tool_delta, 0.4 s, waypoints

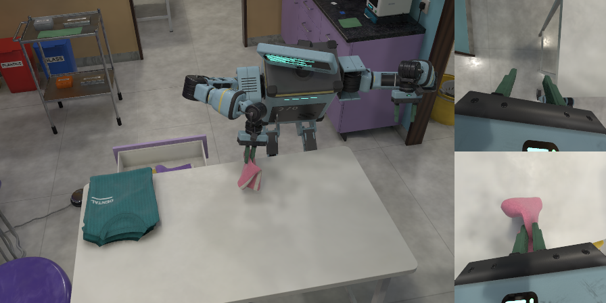R 33 1214 1350, -16 93 -32, -96 -22 -15, 10. L 696 1144 1500, -1 93 -37, -100 0 3, 55. Base. Camera 2172, -3 65 76, 100 5 0

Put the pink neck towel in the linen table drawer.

R488573476503504501496 L500500500500500500500 B500500500
